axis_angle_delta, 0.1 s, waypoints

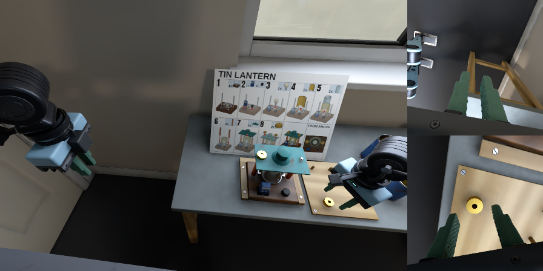R 447 -354 58, 1 0 -100, 89 46 1, 46. L 391 304 206, 0 1 -100, 100 7 0, 17. Base. Head 6 50. Camera 199 8 581, 64 7 -76, 11 -99 0

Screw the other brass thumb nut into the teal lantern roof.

right position: -0.1 0.2 -1.6; rotation: -0.34 -0.05 -0.94 0.5
left position: 0.1 0.0 0.0; rotation: -0.07 0.99 0.14 0.2
base: 0.0 0.0 0.0
head: -0.4 0.2
